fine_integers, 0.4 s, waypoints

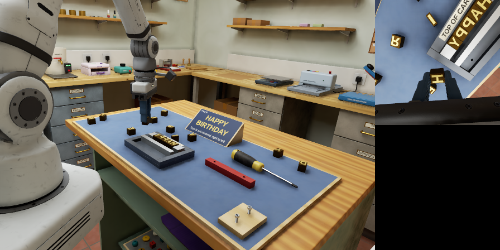R 495 -38 88, 1 0 -100, -99 -15 -1, 25. Base. Camera -251 -420 360, 90 28 -33, 32 -95 5
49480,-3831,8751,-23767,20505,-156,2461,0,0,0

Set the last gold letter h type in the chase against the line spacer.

42135,-8765,8491,-16991,26388,-86,1533,4,0,1
